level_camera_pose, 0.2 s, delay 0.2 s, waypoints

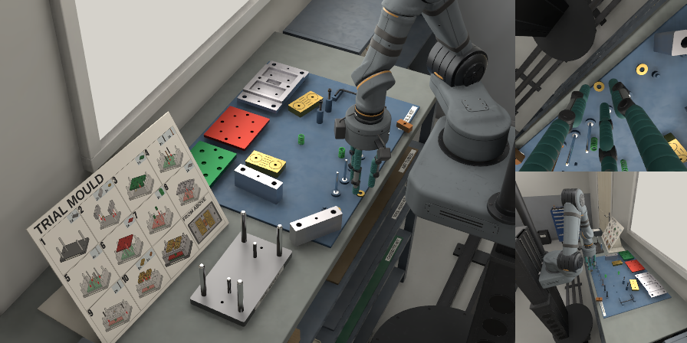R 234 1280 1377, -1 100 1, -47 0 -88, 37. Base. Camera 1331, 0 67 74, 100 1 0
R558820594499600501453500412037 B500500500

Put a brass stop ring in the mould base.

R558822594499600500453499412037
